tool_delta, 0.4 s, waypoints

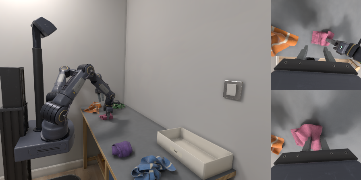R -233 446 1336, -14 95 28, 42 31 -85, 30. L -313 319 1450, 19 95 -24, 59 -31 -75, 55. Base. Camera 1231, 1 14 99, 100 -4 0

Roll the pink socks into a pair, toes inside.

R500498503500500500477 L500500500 B500500500
